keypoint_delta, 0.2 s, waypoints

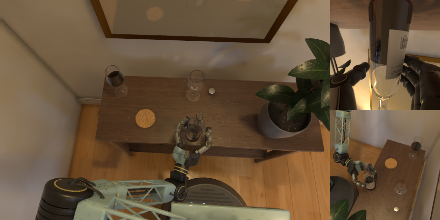R 112 967 263, 36 0 93, -93 0 36, 77, tips 0 -54 176, 30 46 178, 0 46 178, -30 46 178. Camera 1858, -2 94 33, 100 2 0

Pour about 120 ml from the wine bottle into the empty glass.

R500500499495501502505500499t500507500i500501499m500501499r500502500
